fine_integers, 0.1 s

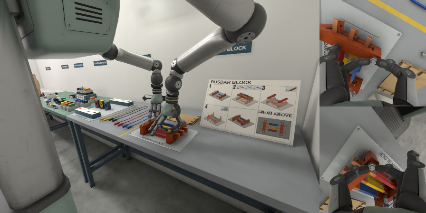R 383 -83 65, -10 9 -99, -74 66 14, 11, tips 0 -17 129, 23 85 142, 0 12 130, -23 90 140. L 521 96 63, -12 -4 -99, 93 35 -13, 12, tips 0 17 129, 23 -81 144, 0 -13 130, -23 -81 144. Base. Camera -135 -451 387, 75 60 -29, 61 -79 -7
38279,-8286,6451,12599,-28109,-1976,1128,0,-1659,12887,2303,8521,14224,0,1239,13011,-2303,8959,13965,52095,9582,6328,-17425,-25112,1577,1166,0,1677,12891,2303,-8148,14352,0,-1260,12974,-2303,-8149,14356,0,0,0

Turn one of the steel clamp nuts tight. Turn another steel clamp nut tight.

38318,-8391,6276,6847,-30339,-2110,0,0,-784,12374,2303,8483,14249,0,-274,12192,-2303,8855,14064,51992,9612,6232,-22791,-19934,1285,0,0,760,12312,2303,-7733,14504,0,124,12156,-2303,-7893,14486,-1,-18,-6
